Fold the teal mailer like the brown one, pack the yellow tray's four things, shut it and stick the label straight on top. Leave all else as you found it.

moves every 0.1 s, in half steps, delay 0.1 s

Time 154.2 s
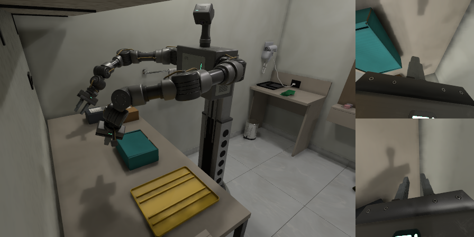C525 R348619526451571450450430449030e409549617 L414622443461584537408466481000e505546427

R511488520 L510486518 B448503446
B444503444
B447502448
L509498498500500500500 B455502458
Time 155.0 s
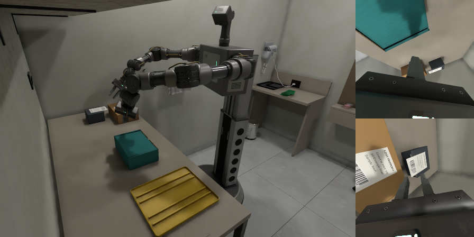C525 R376618586441570461441429461030e453549660 L423620491470585544406466502000e505546455

hold
hold
L505494503
hold
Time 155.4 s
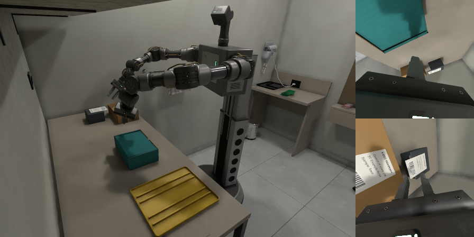C525 R376617585441570461441429461030e452549659 L423619490470584544406465502000e505546454

hold
hold
hold
hold
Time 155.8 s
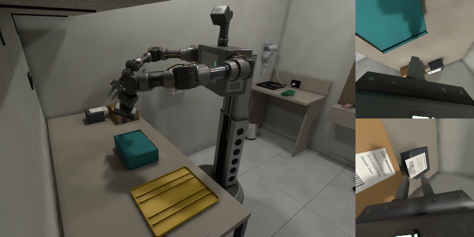C525 R375618585441571461441429461030e452549660 L422620490470584544406466502000e505546454

R489534496500500500496
R474570488
R468578480
R467554478
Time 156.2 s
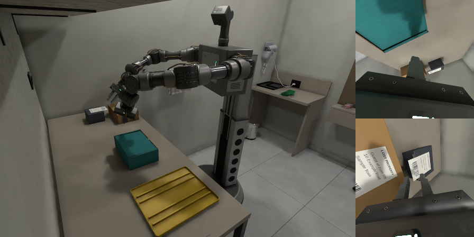C525 R372627583441571461441429461026e451553656 L422620490470584544406466502000e505546454

R475534482
R484522487
R484516487
R483514488
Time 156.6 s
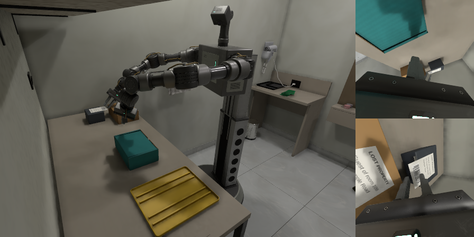C525 R366635580441571461441429461026e450560645 L422620490470584544406466502000e505546454

R485504491
R491492495
hold
hold
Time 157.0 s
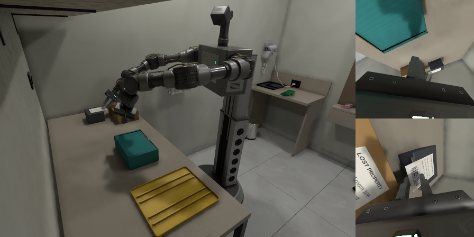C525 R364634578441571461441429461026e449561643 L422620490470584544406466502000e505546454

hold
R500500500500502500474
hold
hold
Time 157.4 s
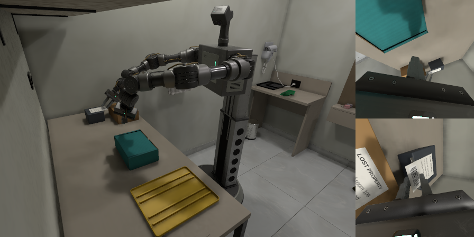C525 R364634578441571461441429462026e449561643 L422620490470584544406466502000e505546454

hold
hold
hold
hold
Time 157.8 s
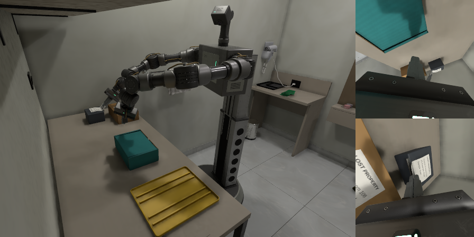C525 R363632578439569461442427463000e449560643 L423620490470584544406466502000e505546454

hold
R507496505
R509474505
R511448507e497456518
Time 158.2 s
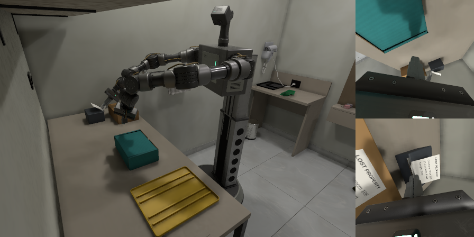C525 R364630578440570461441428462000e449558645 L422620490470584544406466502000e505546454

R516432510e498448525
R527428517
R539430522500500500500
R550436523498500501500
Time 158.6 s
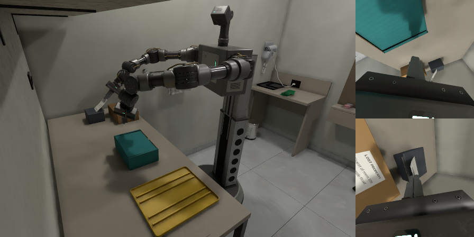C525 R370616581440570462441429462000e450548654 L422620490470584544406466502000e505546454

R560446513498500501500
R563464482498506501500
R562478446500510500500
R559492418500514500500e480486441
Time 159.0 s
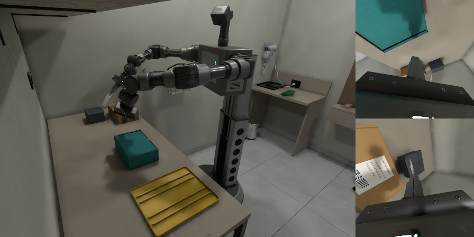C525 R382607579438569463440428465000e452544659 L422620491470585544406466502000e505546454

R556496407500514500500
R557498406500514500500
R557498412502514499500
R557496412500514500500e489490392
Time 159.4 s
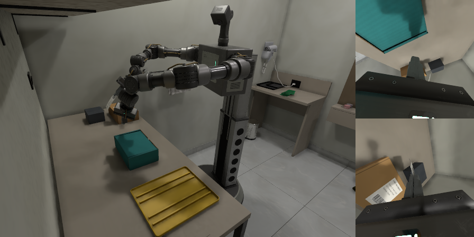C525 R392607562435569469438428470000e449542646 L422620490470584544406466502000e505546454

R555496410500516500500
R555496410500516500500
R557496409502514499500
R557498409502514499500e521494371
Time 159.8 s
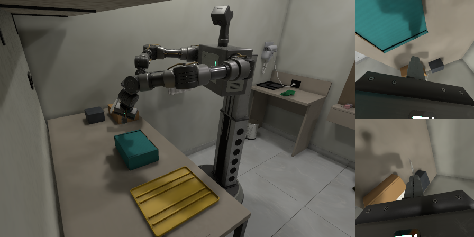C525 R405606541432569477434428478000e448541616 L422620490470584544406466502000e505546454

R557498409500514500500e533472364
R558496410500516500500e549452358
R555496419500514500500e556452370
R536494447500510500500e542468419
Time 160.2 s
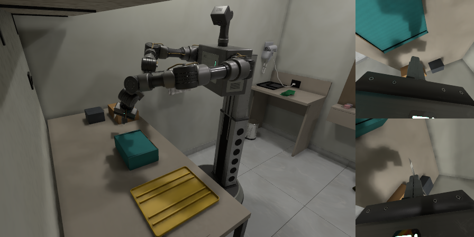C525 R416606524430570484432428484000e454536595 L422620490470584544406466502000e505546454

R513498481500504500500
hold
R495502507
hold
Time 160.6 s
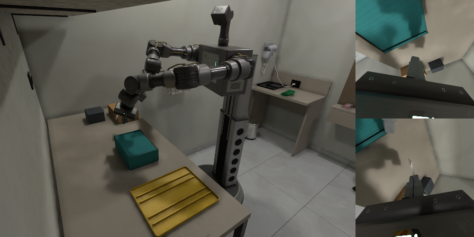C525 R418605520429569486432428486000e459532584 L422620490470584544406466502000e505546454

hold
hold
R503498497
hold
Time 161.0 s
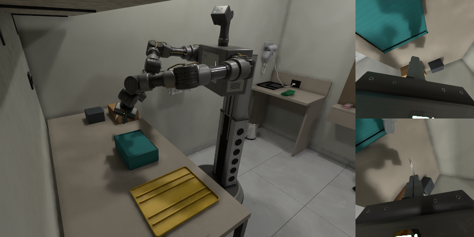C525 R419605519430569486432428486000e459532584 L422620490470584544406466502000e505546454

R498500501
hold
hold
B500500504
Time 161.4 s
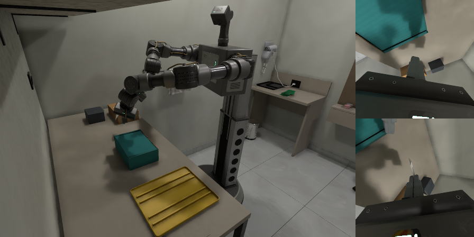C525 R419605519430569486432428486000e459532584 L422620490470584544406466502000e505546454

B500500516
B500500533
R503498495 L503500495 B500500550
B500500561
